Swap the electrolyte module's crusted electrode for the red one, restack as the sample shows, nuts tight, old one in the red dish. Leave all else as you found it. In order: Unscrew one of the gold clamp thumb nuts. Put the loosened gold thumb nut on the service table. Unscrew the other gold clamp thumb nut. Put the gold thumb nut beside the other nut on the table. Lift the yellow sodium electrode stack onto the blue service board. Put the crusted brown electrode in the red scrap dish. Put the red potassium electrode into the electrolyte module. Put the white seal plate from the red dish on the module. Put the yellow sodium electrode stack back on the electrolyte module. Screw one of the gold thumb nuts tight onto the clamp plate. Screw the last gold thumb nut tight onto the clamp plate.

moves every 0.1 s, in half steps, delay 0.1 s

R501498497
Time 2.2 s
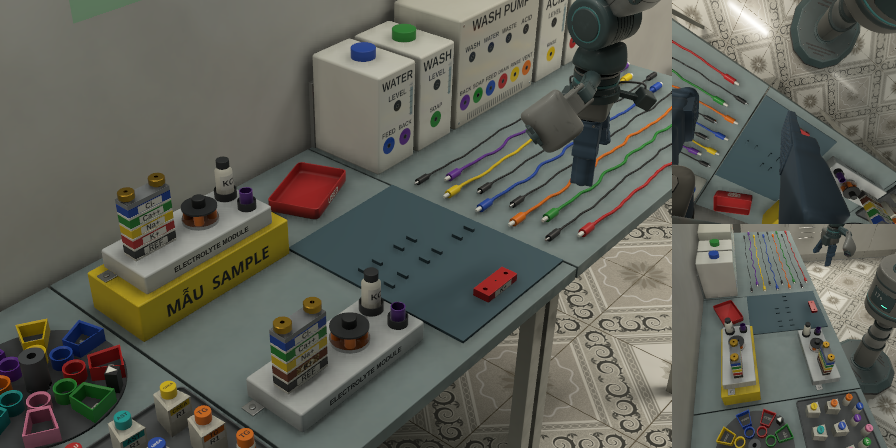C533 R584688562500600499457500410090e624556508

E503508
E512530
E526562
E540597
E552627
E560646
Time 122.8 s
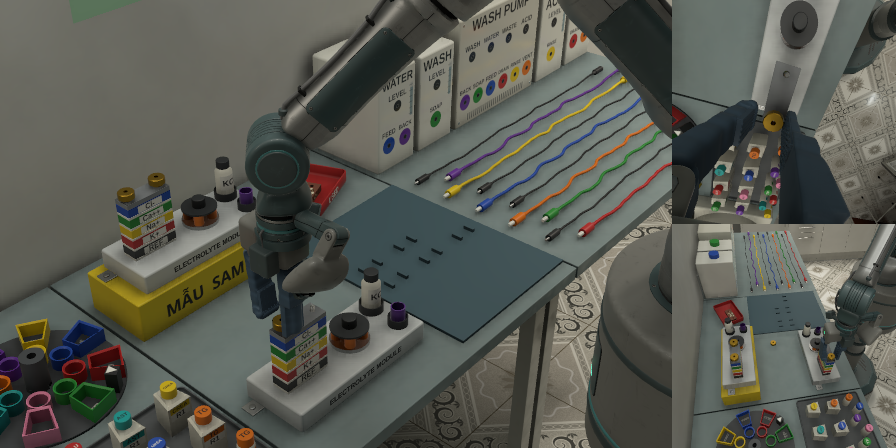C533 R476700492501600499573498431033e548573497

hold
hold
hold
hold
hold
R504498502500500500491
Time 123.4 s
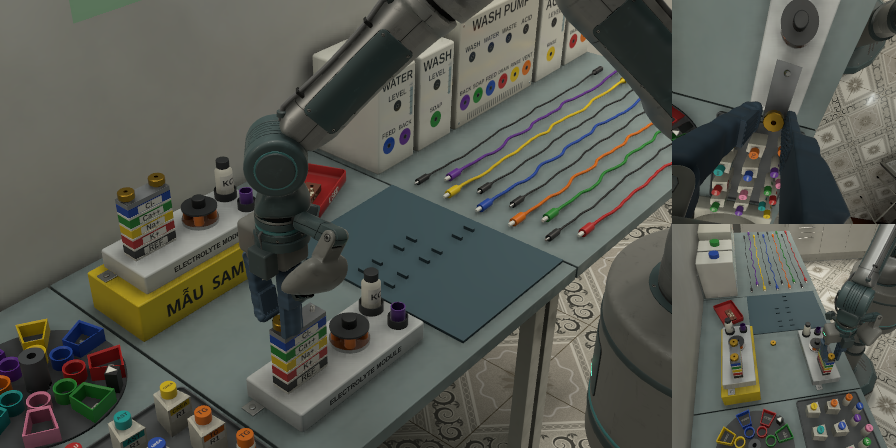C533 R476700492502600499573498432028e548574497

hold
hold
hold
R501498499500514500494
R499500499500540500500
R497500497499564501500
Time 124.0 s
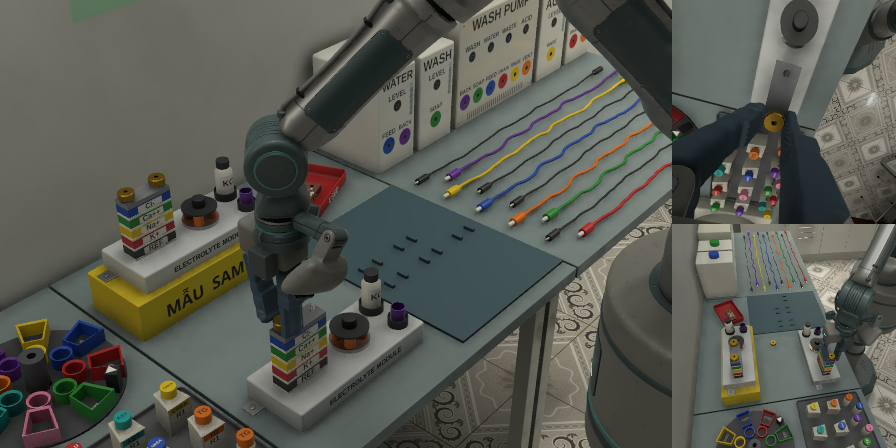C533 R476700492502600499571498430024e548574497

R495500496499574502500
R495500497499576502500
R494500499500578500500
R496500501500562500500
R500500500500534500500
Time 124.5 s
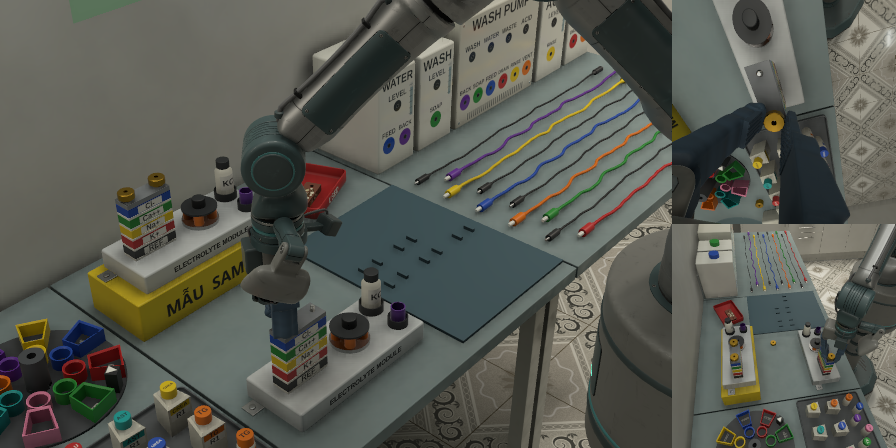C533 R474700491500600498518498402024e547574497

hold
hold
hold
R508500500498500502510
R512500498496500502504
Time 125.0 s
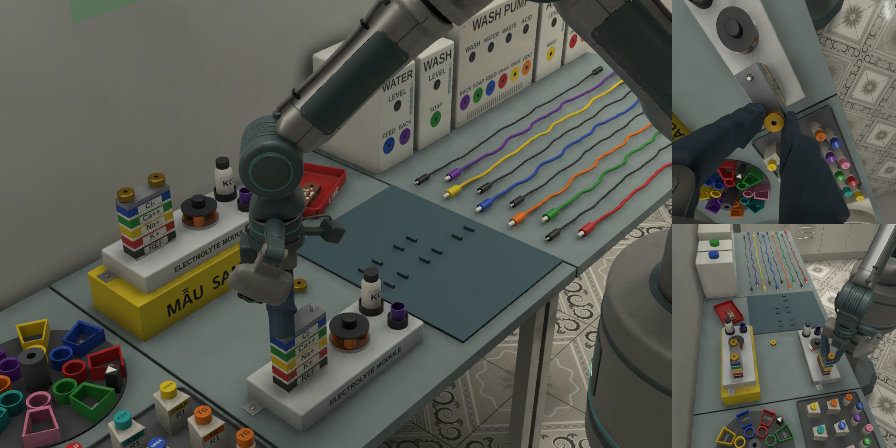C533 R473700491500600498503498400024e547574497

R512500502494500500500
R508500508494500498500
R482496508
R466496506
R466498498
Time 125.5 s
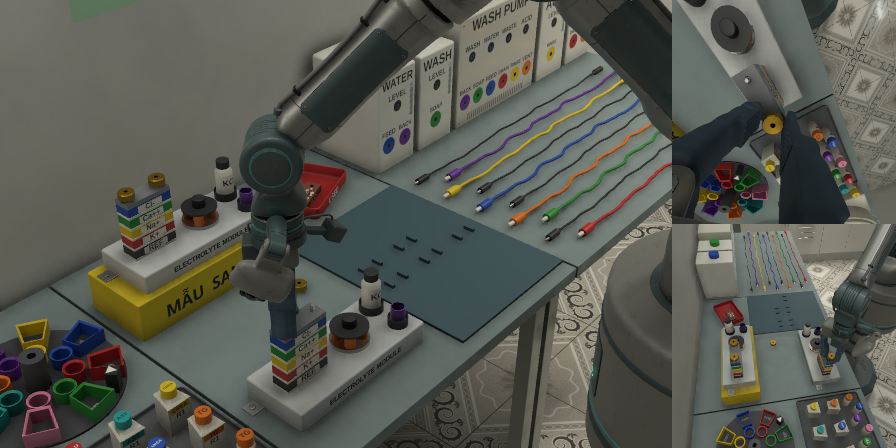C533 R473700491500600494503494400028e547575498

R490498490500500502500
R530496490
R558494496
R552496508
R520496516
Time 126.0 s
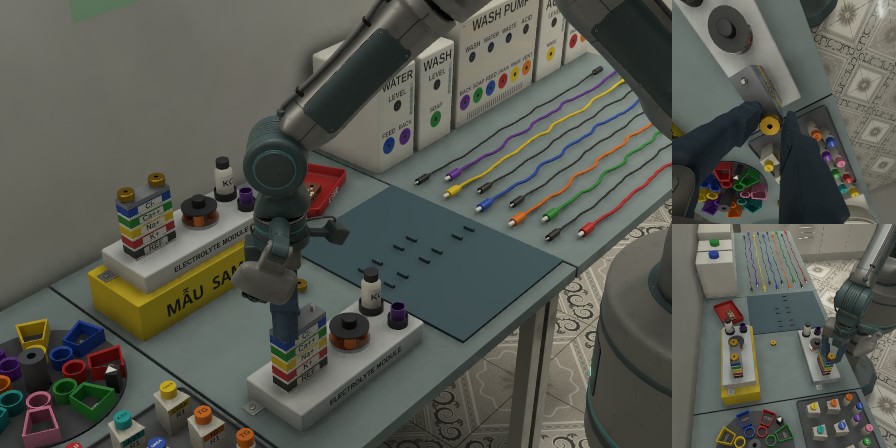C533 R476700490500600494503494400028e548574497

R474498514
R444498506
R452498498
R484498490
R532496490
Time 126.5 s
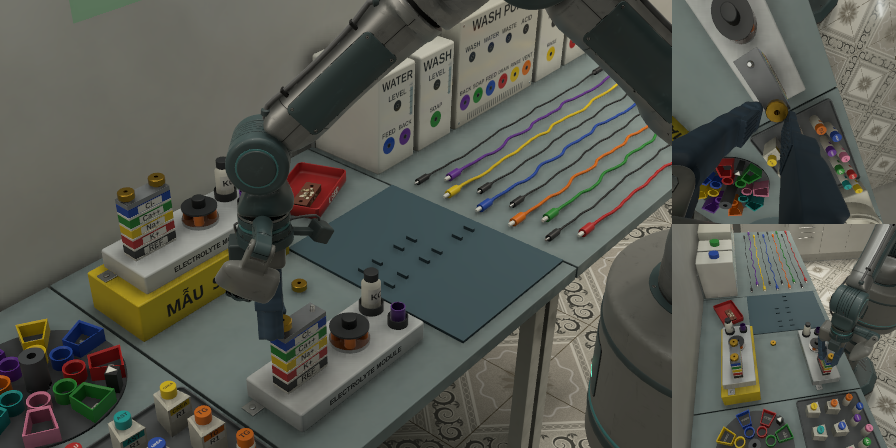C533 R470701491500600494503494400028e545577498

R558494496
R552496508
R520498516
R472498514
R444498506
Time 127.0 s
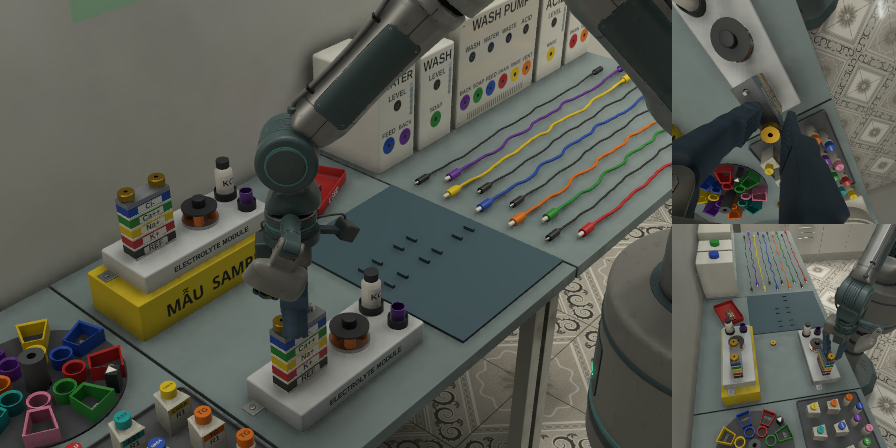C533 R477700491500600494503494400028e549572498

R450498498
R484498490
R532498490
R560496496
R554496508
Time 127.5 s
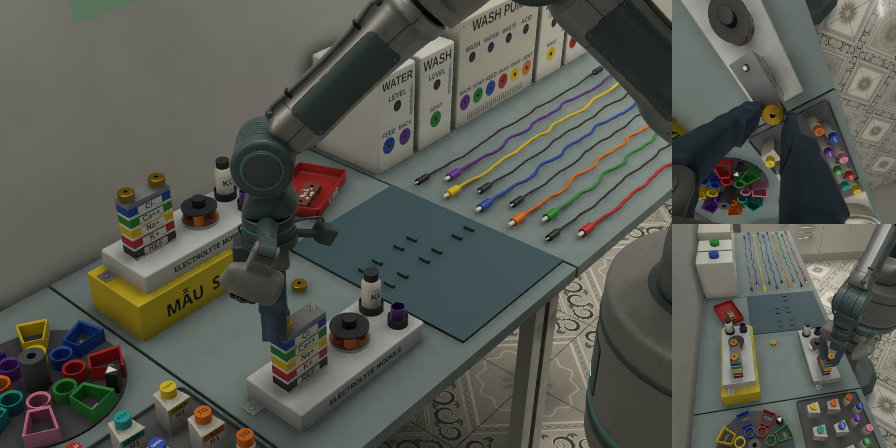C533 R473701490500600494503494400029e546576497

R520496516
R472498514
R444500506
R452500498
R484498490
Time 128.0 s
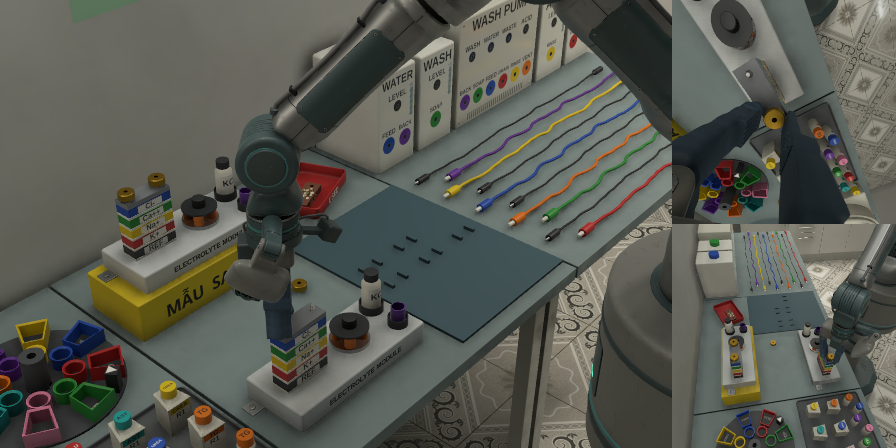C533 R471700491500600494503494400028e546575498

R532496490
R560494496
R554496508
R520498516
R472498514
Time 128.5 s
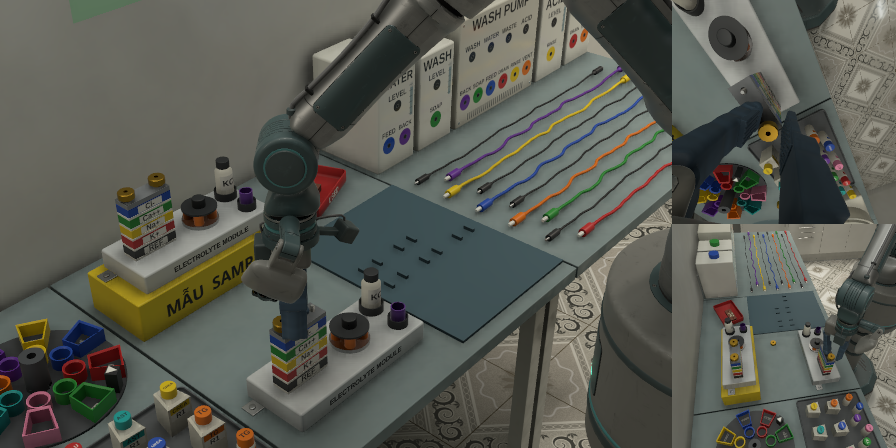C533 R478700491499600494503494400028e549572498

R444500506
R450500498
R484498490
R532496490
R560494496
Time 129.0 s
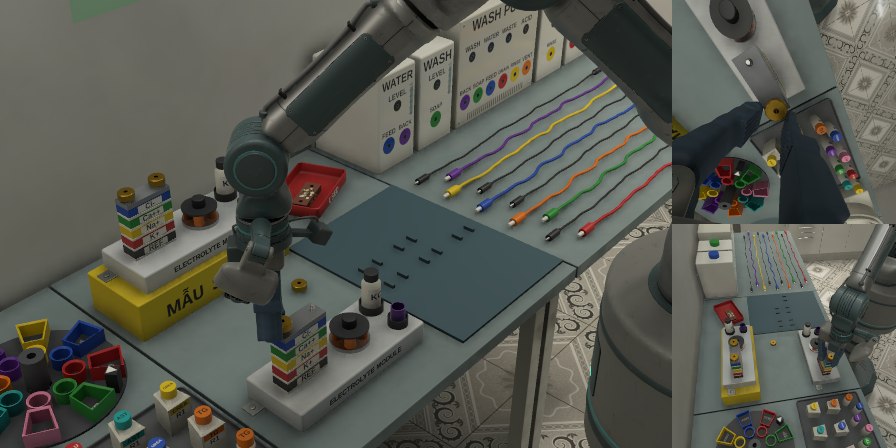C533 R470701490500600494503494400028e545577498

R554496508
R520498516
R472498514
R444500506
R452498498
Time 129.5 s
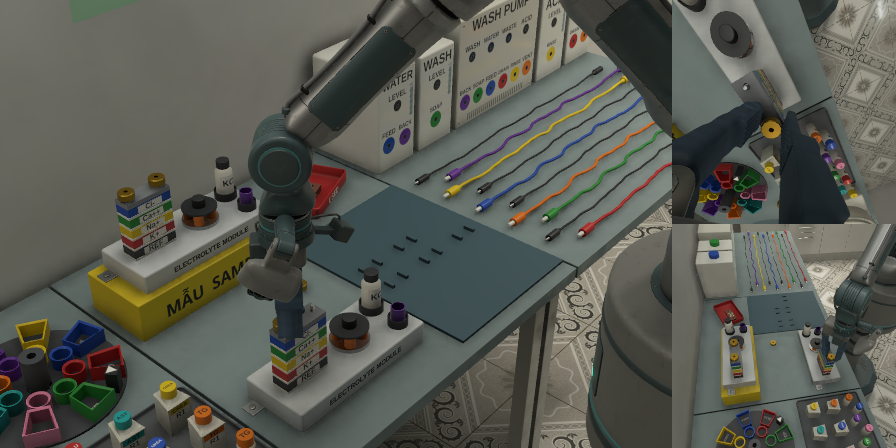C533 R474700491500600494504494400028e548574498

R484498490
R532498490
R560496496
R552496508
R520496516
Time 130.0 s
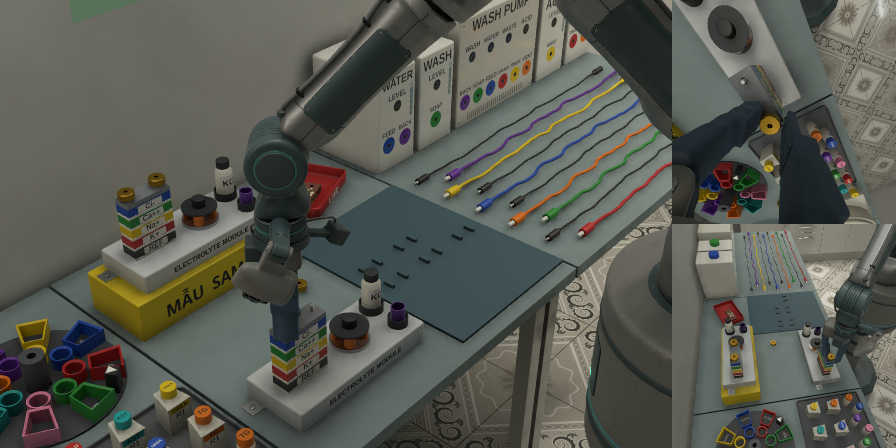C533 R476700490500600494503494400029e548574497

R472498514
R446498506
R452498498
R484498490
R530498490
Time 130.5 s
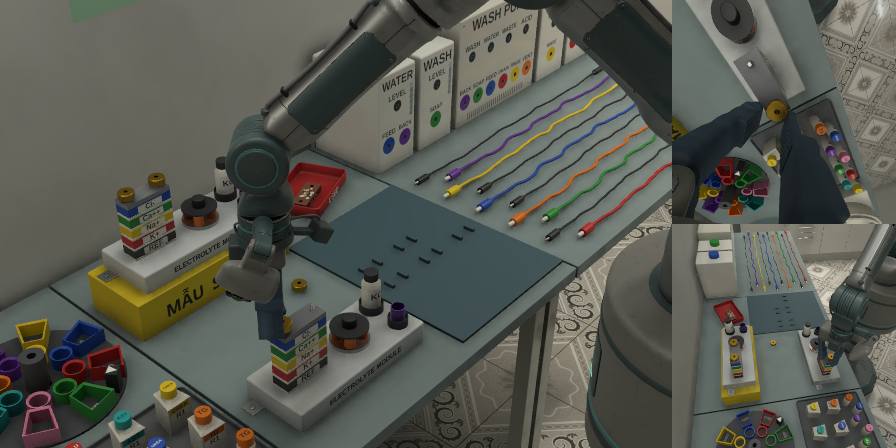C533 R469701491500600494503494400028e545577498

R560496496
R554496508
R520496516
R472498514
R444500506
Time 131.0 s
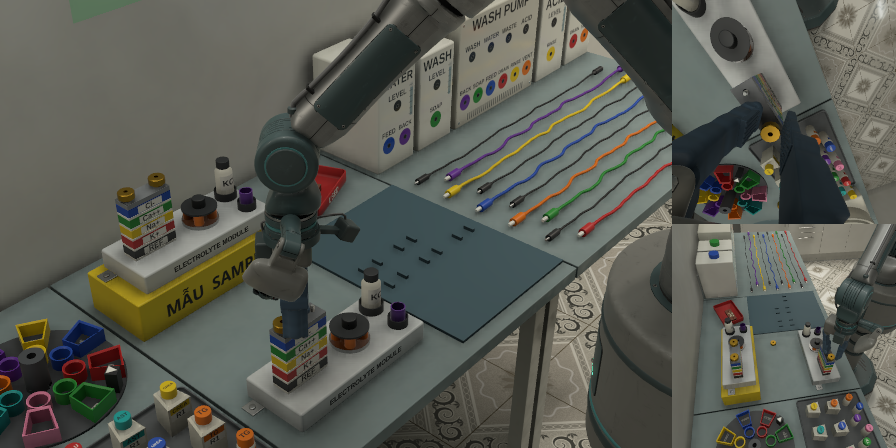C533 R477700491500600494503494400028e549572498

R452498498
R484498490
R530498490
R560496496
R554496508
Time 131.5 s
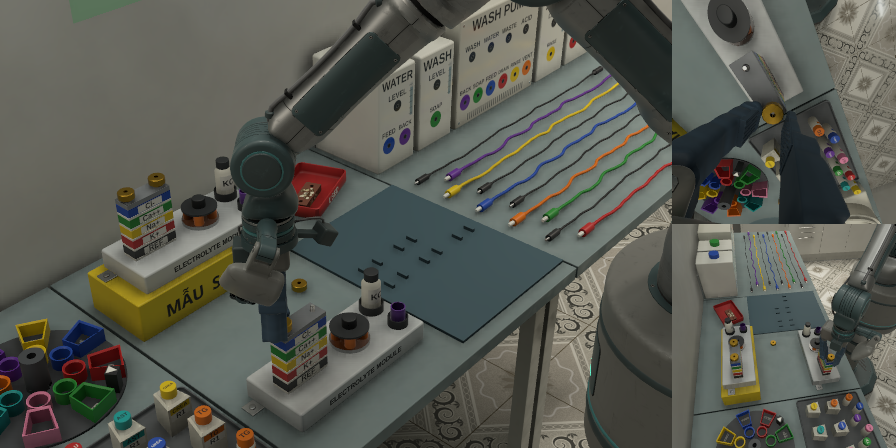C533 R473701490500600494503494400029e546576497

R520496516
R472498514
R444500506
R452498498
R484498490
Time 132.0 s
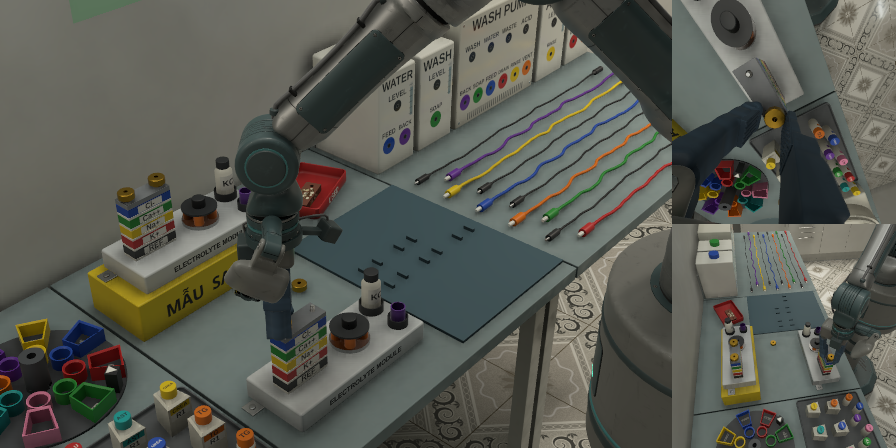C533 R471701491500600494503494400028e546575498

R532496490
R560496496
R554496508
R520498516
R472498514
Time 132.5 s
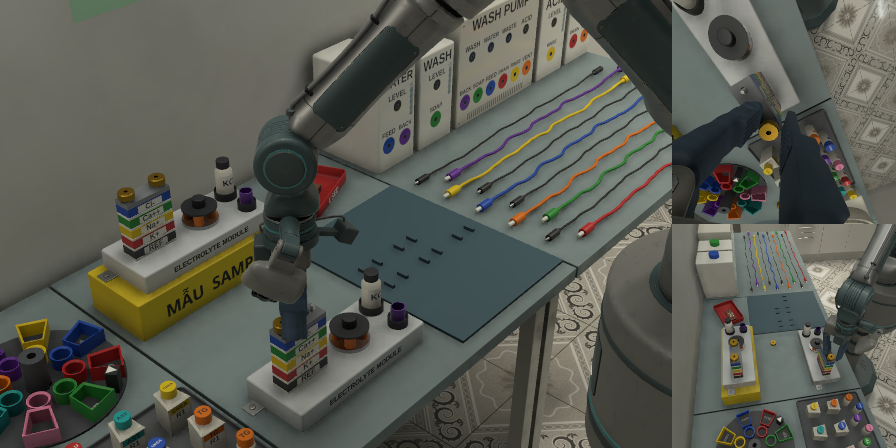C533 R478700491499600494503494400028e549573498

R444500506
R452498498
R480498490
R500496490
R504496492
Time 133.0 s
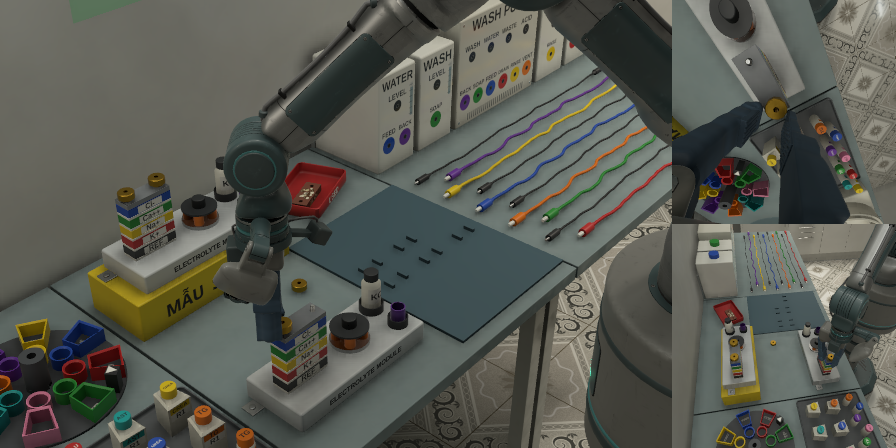C533 R469701490500600494503494400028e545577498

hold
hold
R534498500
R560498502
R556496510
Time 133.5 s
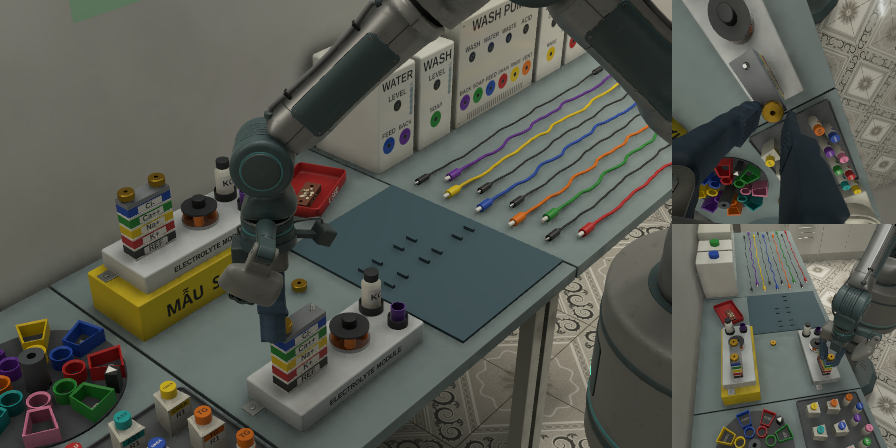C533 R473701490500600494503494400029e546576497

R522496516
R474498514
R446500506
R450498498
R478498490
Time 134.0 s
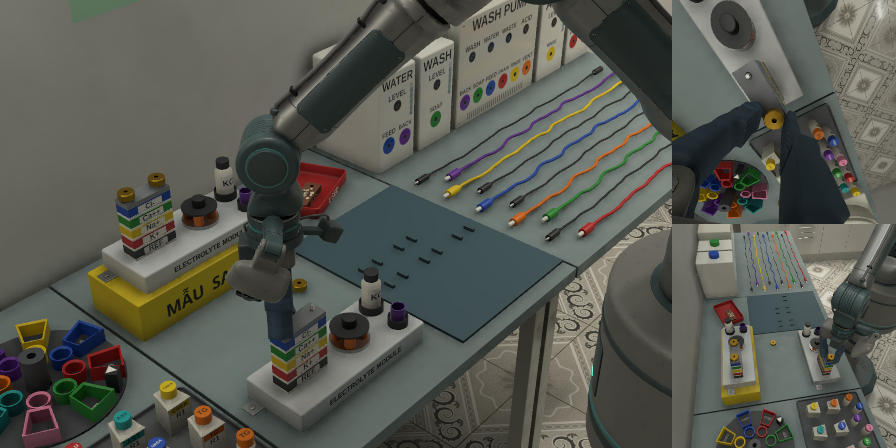C533 R471701491501600494503494400028e546575498

R516498488
R538496494
R532496504
R514498508
R500498508
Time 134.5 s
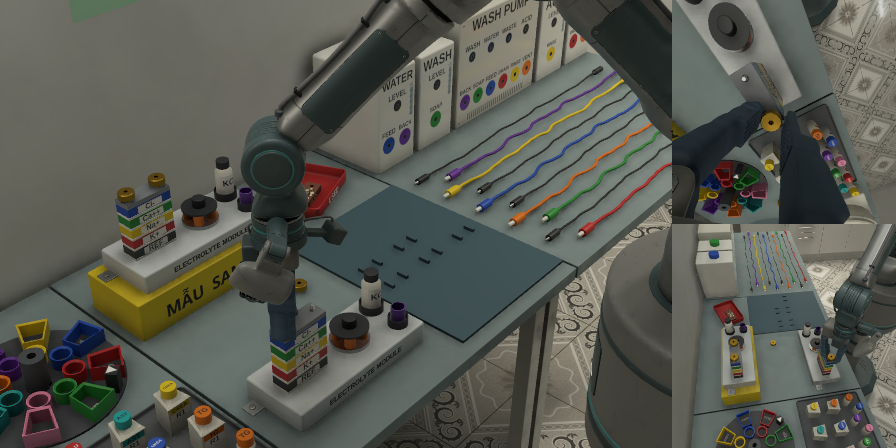C533 R474700490499600494503494400028e547574497

hold
hold
hold
R504498500500500500484
R502498500
hold
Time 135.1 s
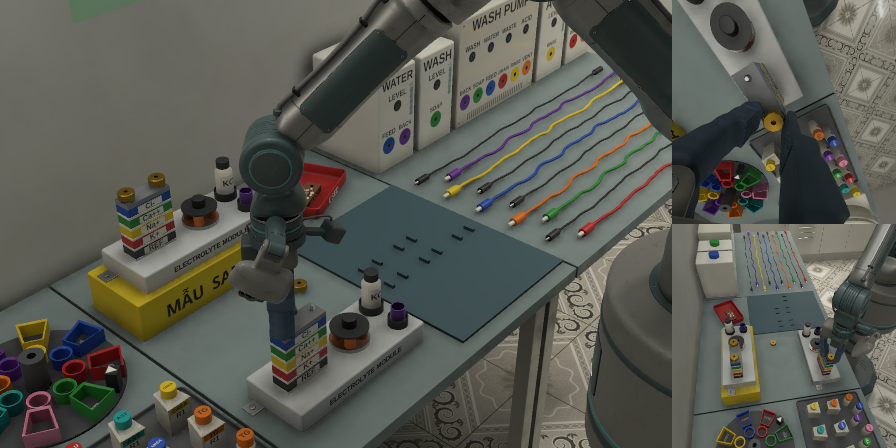C533 R474701491500600494503494400025e547575498

R502496500
hold
R502496500
R502496500500506500500
R500496500500520500500
R496496502500550500500
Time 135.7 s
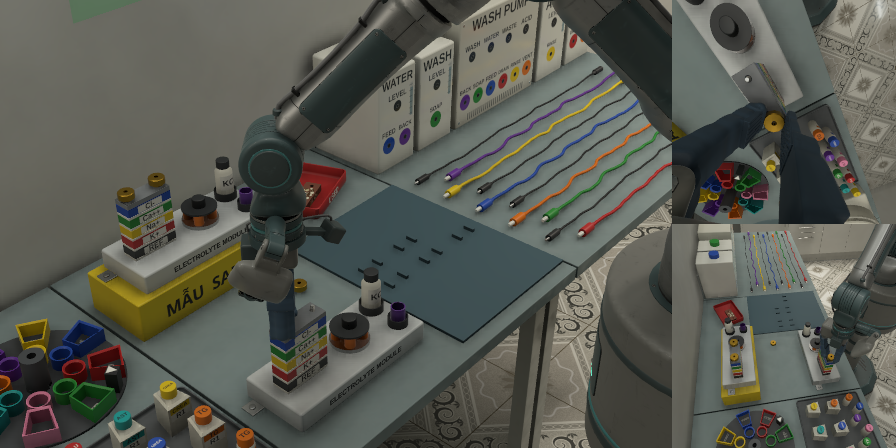C533 R474701491500600494502494400024e547575498

R504496502500498500500
R506498501
hold
hold
hold
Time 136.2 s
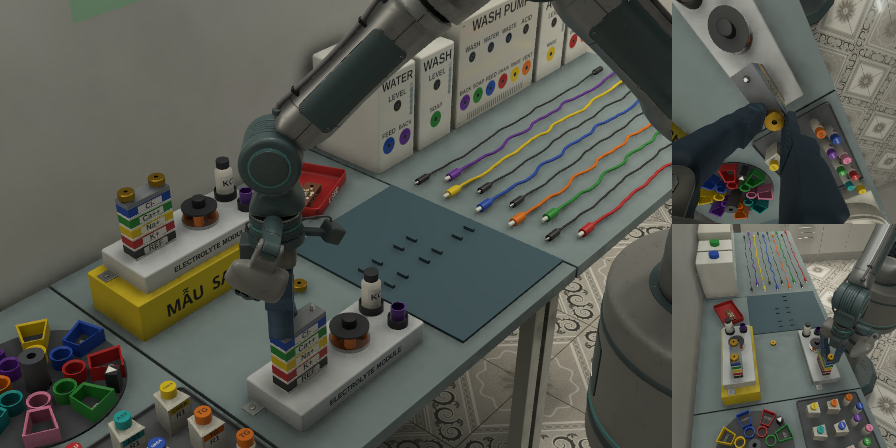C533 R473701491500600494499494400023e547575498

R502500500498514500500
R500500500498528500500
R500500500498538500500
R500502500498542500500
R498502502498542500500
R499504502498542500500
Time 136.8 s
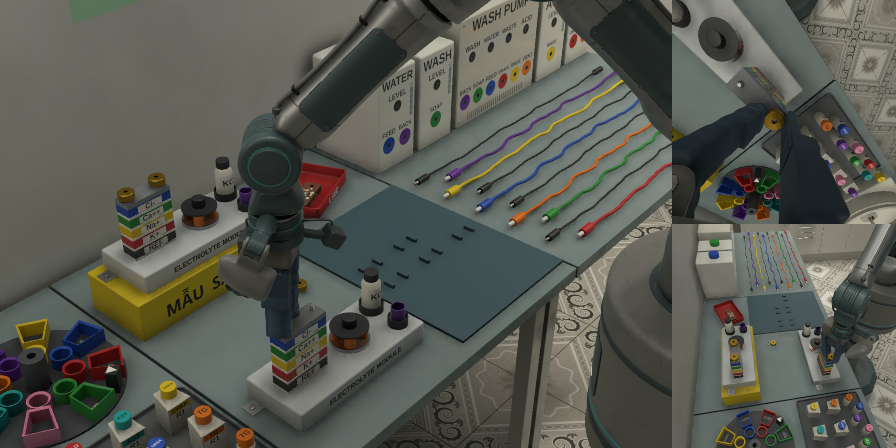C533 R473700491499600494478494403023e547575498

R501506502498540501500
R501508502498534501500
R501506502498520501500
hold
hold
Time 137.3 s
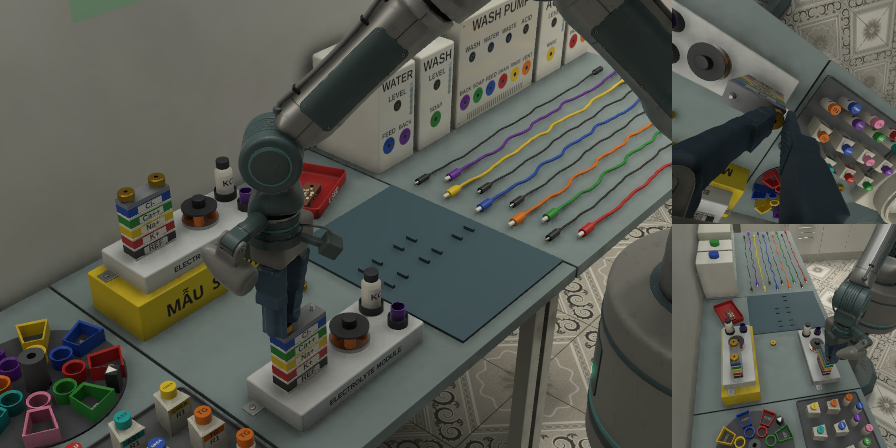C533 R472700492497600495451494413012e547575498

hold
R503498501500500500500
hold
hold
hold
hold
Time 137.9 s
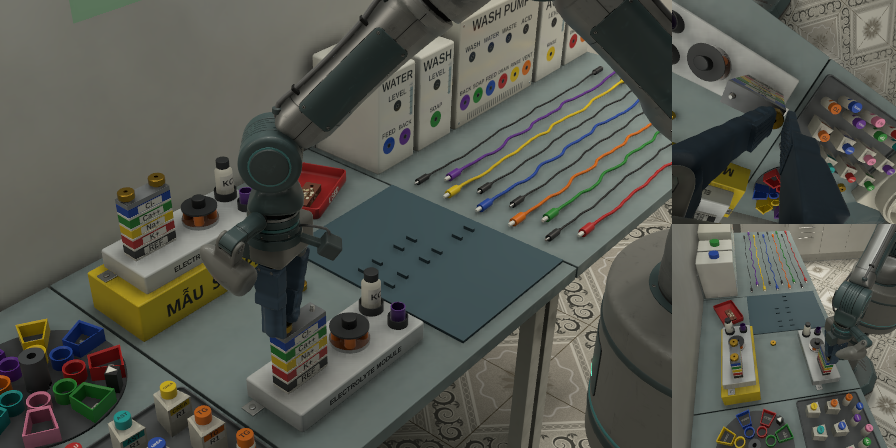C533 R472700492497600495451495413012e547574498

R503496501498500501521
hold
R503496498499492503500
R503496498501480502500
R509504499500452500500
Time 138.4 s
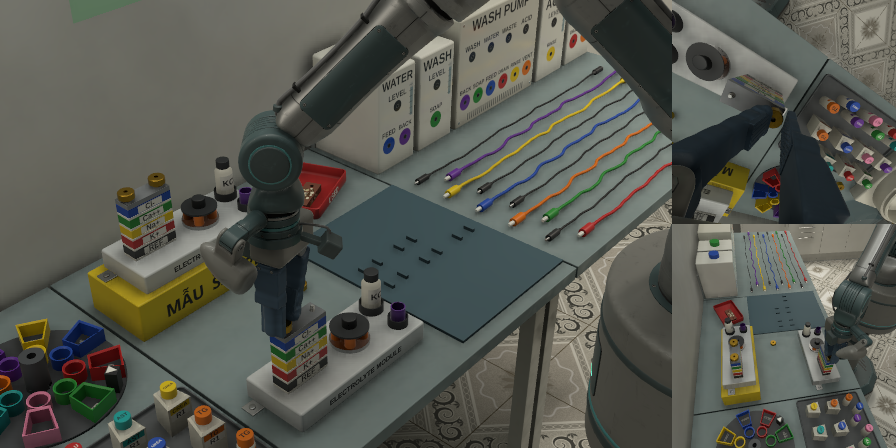C533 R471699491497600494452493412028e548574498

R511502499500428500500
R513502499500416500500
R513500501500422500500
R510500501500450500500
R506498502500480500500
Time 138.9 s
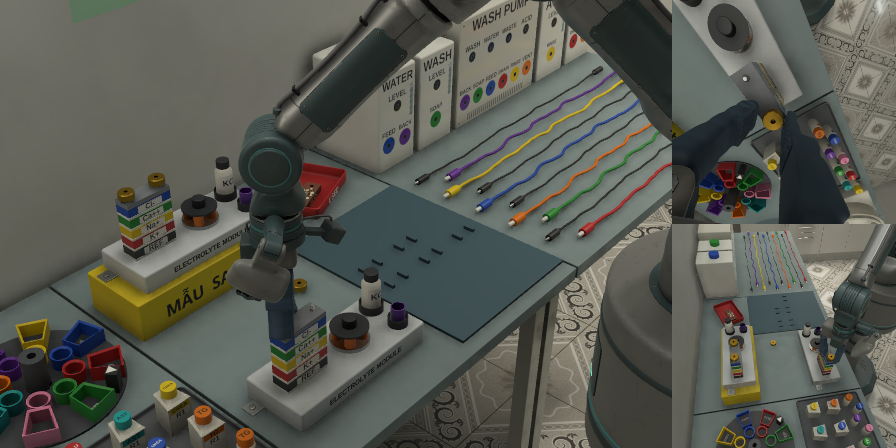C533 R474700491500600494506494400033e547575498

hold
hold
hold
R502498500
R502500500
R502502500
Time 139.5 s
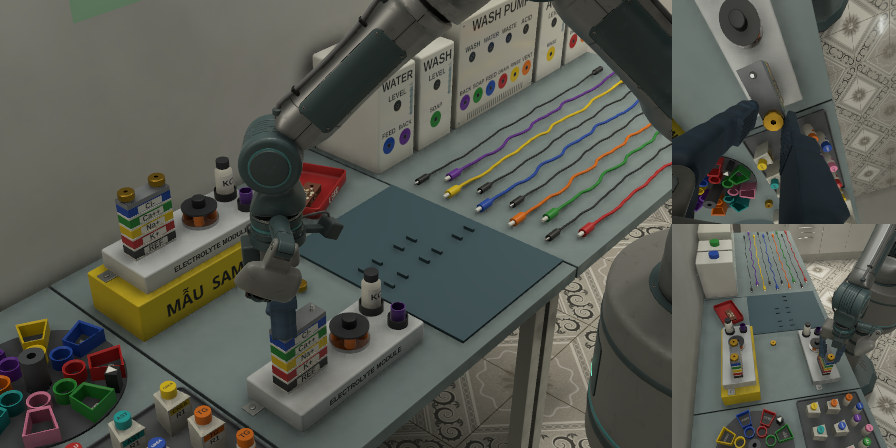C533 R474701491501600494515494401033e547575498

R502504500
hold
R504502500
R504496500
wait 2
R502498502
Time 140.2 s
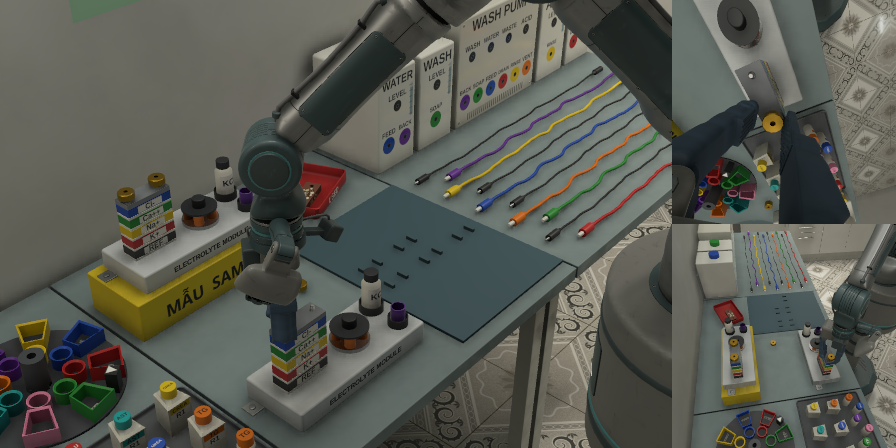C533 R474701491501600494515494401033e547575498

hold
hold
R504498500500500500479
hold
hold
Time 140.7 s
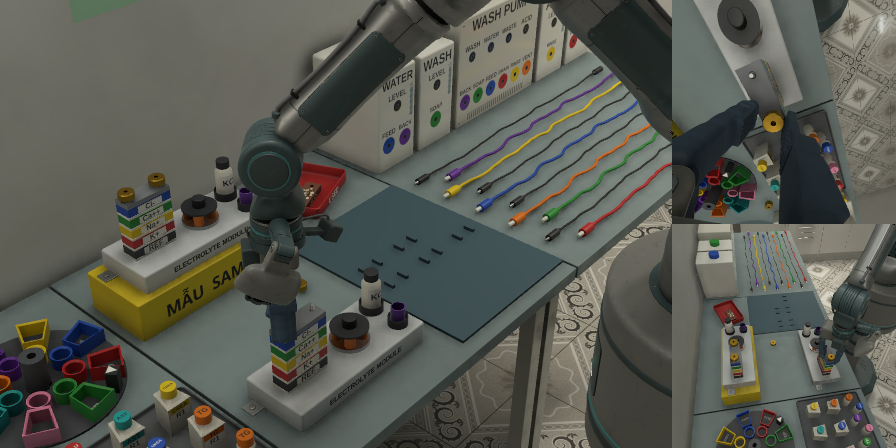C533 R474701491501600494515494401031e546575498

hold
R502498500502504502500
R500498500502516502500
R498498500500536500500
R494498501500570500500
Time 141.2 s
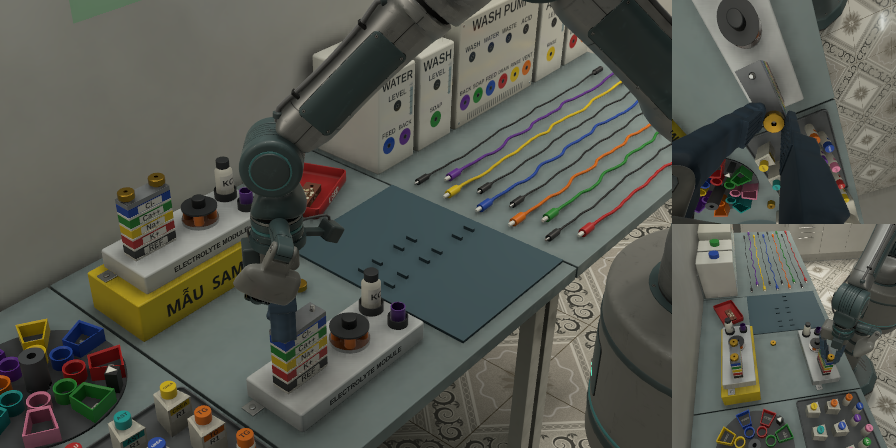C533 R474702491500600494511494401024e547575498

R490498502498590500500
R492498503498576502500
R504498501500474500500
hold
hold
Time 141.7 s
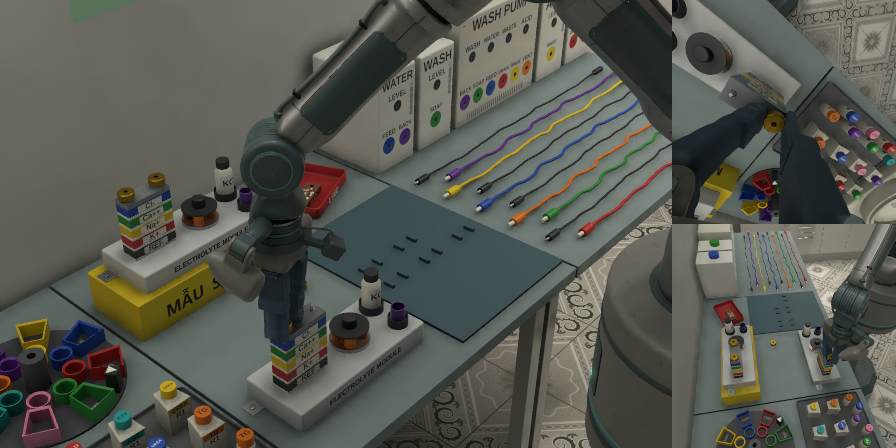C533 R472702491498600494470494405024e546575498

hold
hold
R500496500502512502500
R496496501502526502500
R494496501500536502500
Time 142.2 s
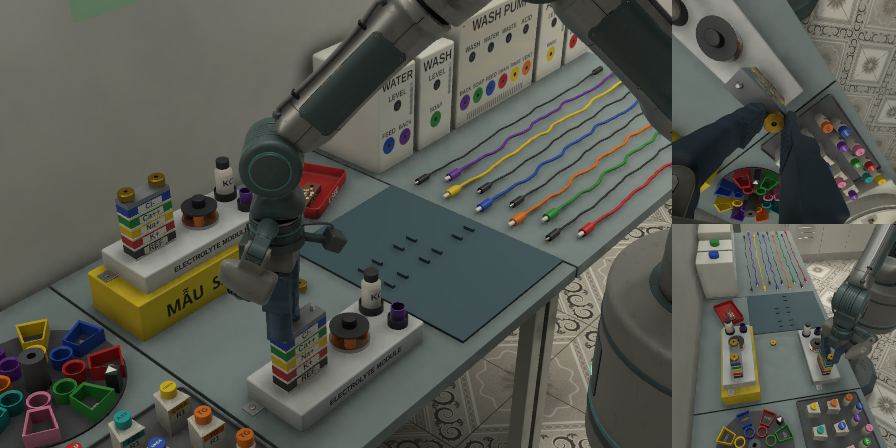C533 R473702491499600494480494402024e546575498

R494496502501540502500
R494496502501540502500
R494496502501540502500
R495496503501538502500
R495494503501532502500
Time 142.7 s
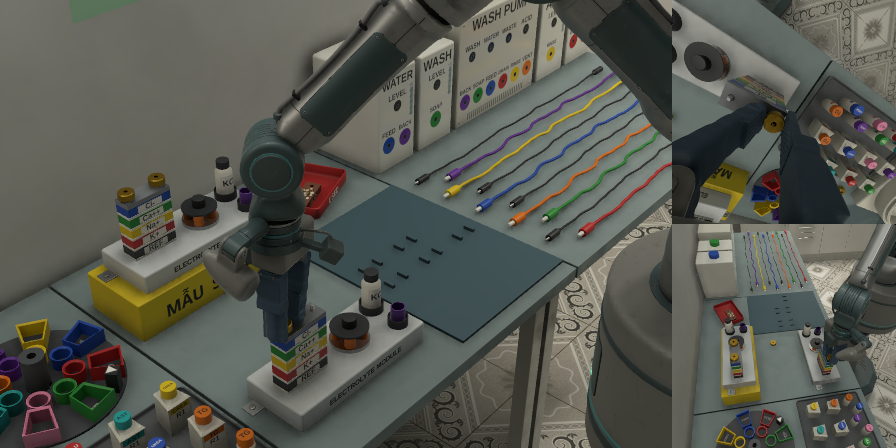C533 R472702492497600495449494414024e546575498

R497494502500520500500
hold
hold
R503496500500500500500
hold
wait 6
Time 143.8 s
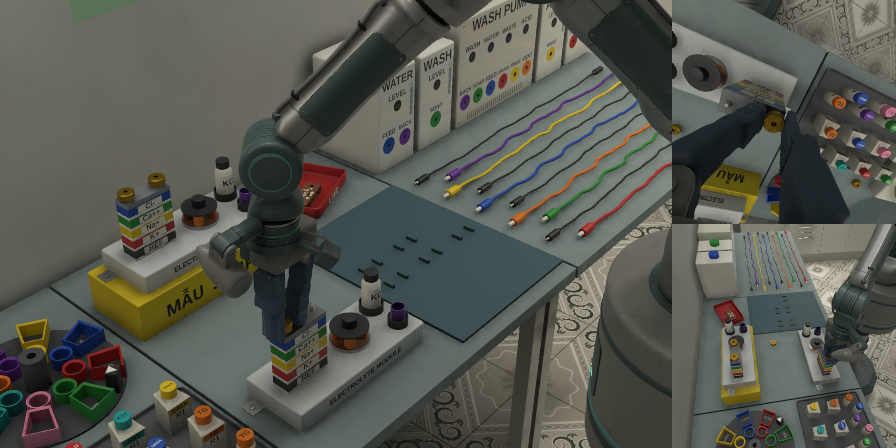C533 R471702492497600496440495420024e546575498

R503496500500500500514
hold
hold
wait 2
R500488500500502503500
R496474498
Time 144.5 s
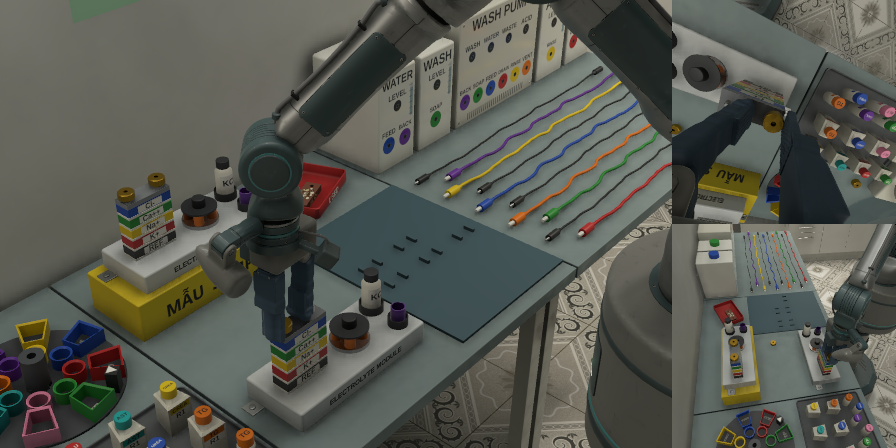C533 R471701492497600496440495420038e547575498

R498458507501496502500
R503454526500488500500
R509462559502472499500
R514480592503456500500
R517494619504442499500
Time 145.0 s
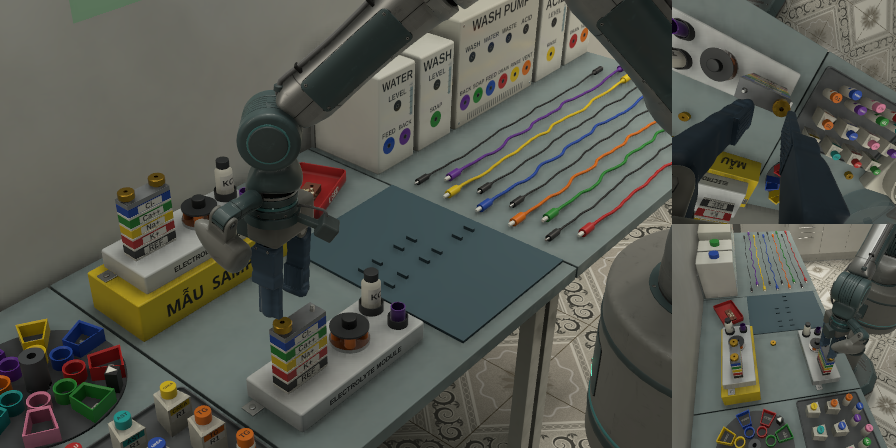C533 R471693497496600496447495415038e550572500

R517498632504436500500
R516496638504432498500
R518496640504430499500
R519502639504430499500
R517510634504430498500
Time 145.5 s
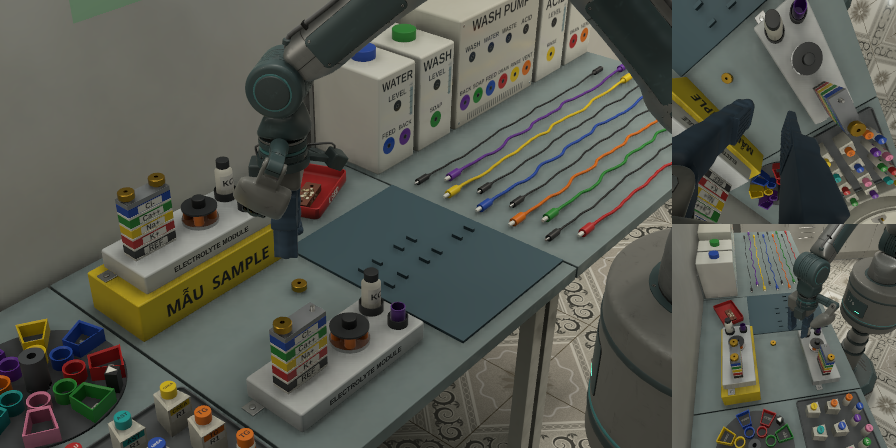C533 R474692529499600497499497400038e551572515

R517534616504432498500
R514560593504436499500
R511584559504446499500
R508594530503456499500
R505598510502464501500
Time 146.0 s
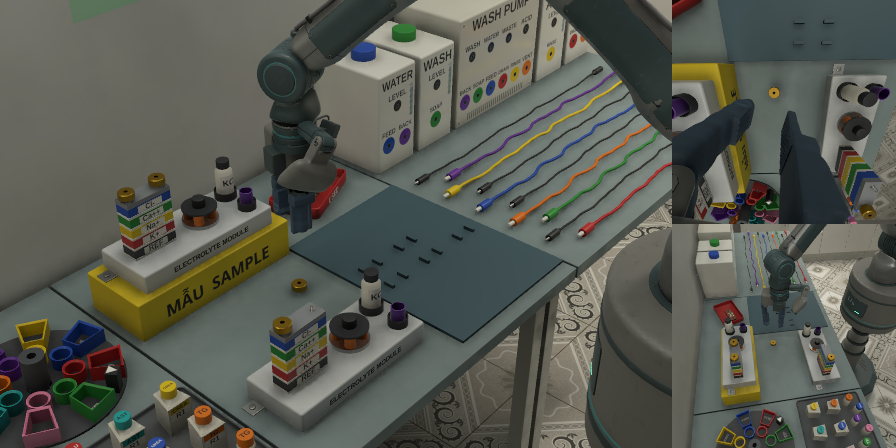C533 R477704555501600498552498415038e547580528

R507596505502468501500
R506582502502476501500
R504558501501482501500
R503532500500490500500
R504516499500494500500
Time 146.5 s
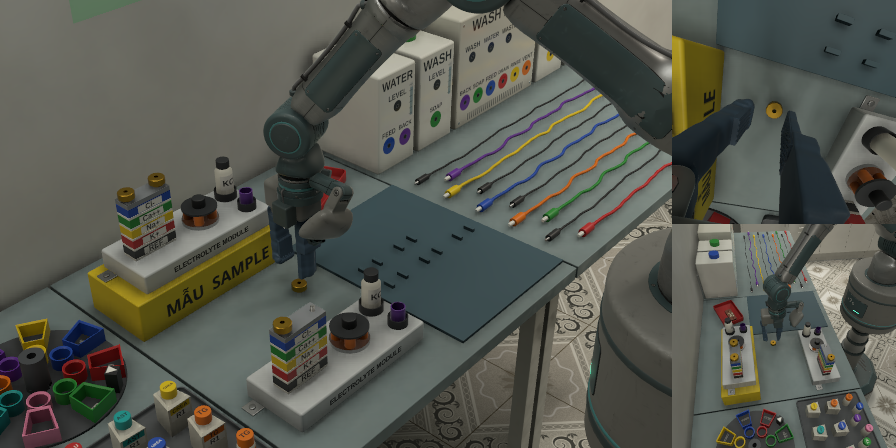C533 R478726557501600499572498431038e539592533

R501506499
hold
hold
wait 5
R503496497
hold
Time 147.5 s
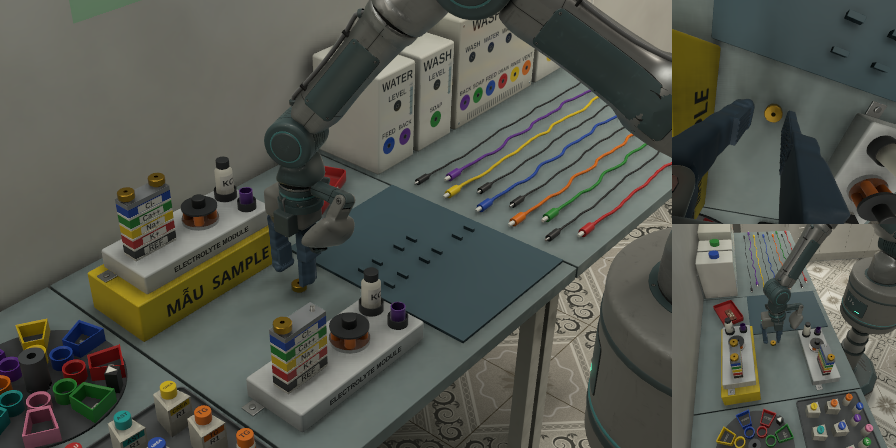C533 R478728557501600499574498433038e538593533

R501498499
hold
hold
R501512499
R501526499500502500500
